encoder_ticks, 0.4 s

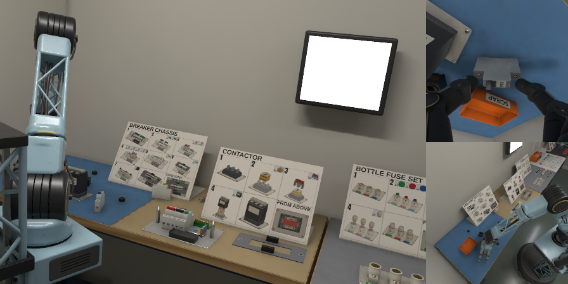R joints -55 31 10 107 -18 27 -64, 395 625 79, 17 22 -96, -79 61 0, 59, tips 0 -42 176, 30 124 157, 0 40 178, -30 124 157. Torso joints 489. Base. Camera -426 -976 680, 74 63 -23, 66 -74 11
1421,2399,2163,3268,1839,2360,1316,59,0,-42,176,30,124,157,0,40,178,-30,124,157,489,0,0,2048

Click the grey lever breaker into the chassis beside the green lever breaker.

1420,2402,2162,3269,1838,2356,1318,51,0,-36,176,30,124,157,0,35,178,-30,125,156,489,0,0,2048
